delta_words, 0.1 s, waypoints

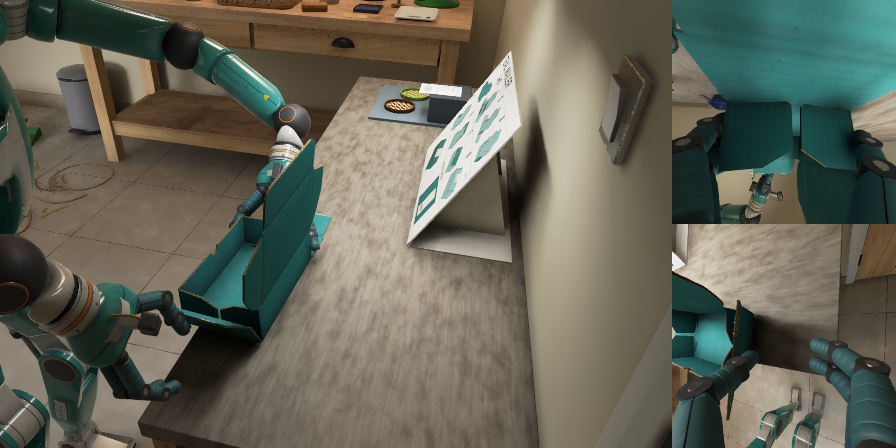R -193 502 434, 42 84 34, -13 43 -89, 56, tips 0 -37 145, 12 36 147, -12 36 146. L -106 551 749, -13 63 -76, 98 -3 -19, 126, tips 0 83 142, 12 -65 147, -12 -67 149. Base. Camera 1383, 1 57 82, 100 -2 0

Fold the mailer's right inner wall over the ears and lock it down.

R right 8 up 13 away 22 tipaway 0 open 1t500498500i500500500m500499500 L down 1 tipaway 0 close 10t500480508i500515503m500513503 B501500500
